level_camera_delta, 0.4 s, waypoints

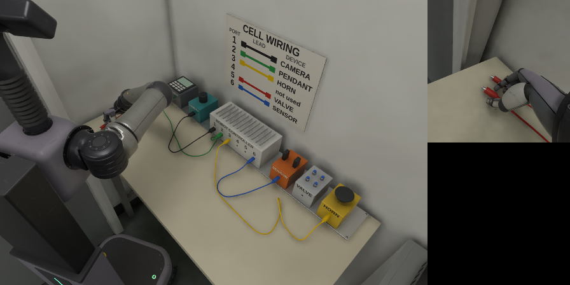R -466 890 940, -19 94 -29, -83 1 56, 10, tips 13 23 104, 13 55 106, 5 37 63, -8 34 56. Base. Camera 905, 0 72 69, 100 1 0

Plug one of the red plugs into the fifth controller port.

R500503500500500500495t500505500i500494500m500500500r499500500 B500500500
